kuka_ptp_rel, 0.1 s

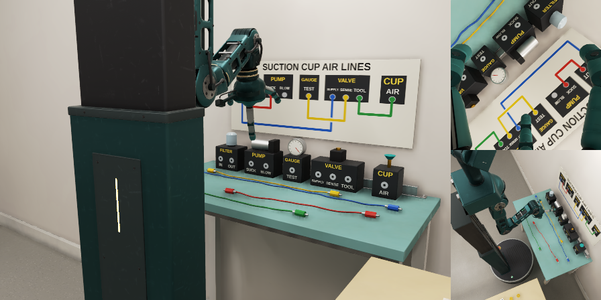R joints 0 -9 131 1 -111 -21, 431 38 240, 73 25 -64, 58 27 77, 148, tips 0 -84 153, 73 42 153, -73 42 153. Torso joints 792. Base. Camera -672 -518 376, 84 50 -20, 51 -86 0

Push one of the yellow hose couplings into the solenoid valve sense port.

PTP_REL {A1 -0.02, A2 0.25, A3 -0.34, A4 -0.01, A5 0.00, A6 0.02}
GRIP(112.5)
SET_thumb({thumb_x 0.0, thumb_y 14.3, thumb_z 3.9})
SET_index({index_x -8.5, index_y -5.3, index_z 2.6})
SET_middle({middle_x 8.5, middle_y -5.3, middle_z 2.5})
